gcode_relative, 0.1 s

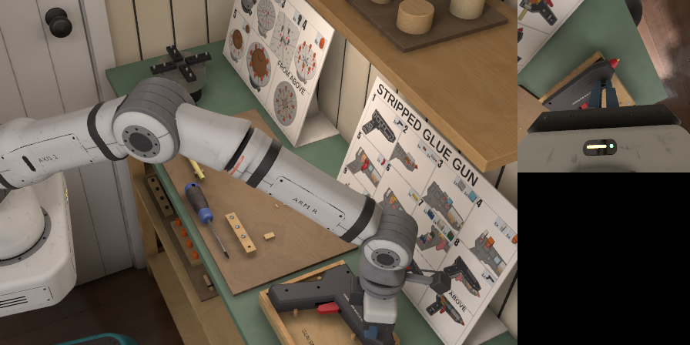R 639 -385 78, 0 0 -100, -37 -93 0, 7. Base. Camera 290 -936 1035, 20 69 -69, 96 -27 0

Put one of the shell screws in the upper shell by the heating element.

G91 G1 X0.0 Y0.0 Z0.0 A0.1 B0.2 C0.2 S22.2
